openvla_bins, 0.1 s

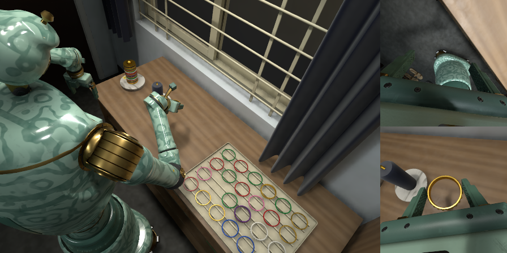R -76 -108 1115, 29 -8 95, 90 36 -24, 70. L -509 -159 1138, -5 62 79, 96 23 -13, 110. Base. Camera 980, 5 -62 -78

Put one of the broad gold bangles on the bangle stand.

118 112 135 128 119 117 154 128 128 128 128 128 128 255 128 128 128
